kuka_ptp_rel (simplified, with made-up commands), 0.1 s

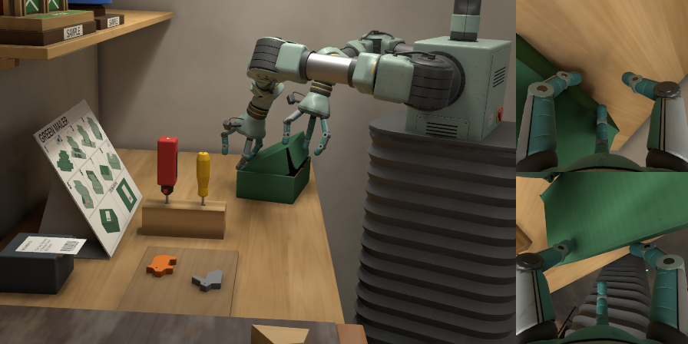R joints 92 33 -97 122 -122 79 20, 437 -48 1003, 14 29 -95, -65 -69 -31, 88, tips 0 -53 146, 43 29 147, -44 26 147. L joints 95 5 -116 75 -120 66 69, 630 -21 942, 39 -6 -92, 91 16 37, 67, tips 0 41 146, 36 -21 147, -35 -20 147. Torso joints 423. Base. Camera -312 1636 1438, 45 -85 -27, -88 -48 5

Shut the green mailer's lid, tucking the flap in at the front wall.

R: PTP_REL {A1 -0.99, A2 0.64, A3 -0.22, A4 0.69, A5 -1.03, A6 -1.02, A7 0.01}
R: GRIP(89.3)
R: SET_index({index_x -1.0, index_y -0.6, index_z -0.1})
L: GRIP(69.3)
L: SET_middle({middle_x -1.1, middle_y -0.3, middle_z -0.3})
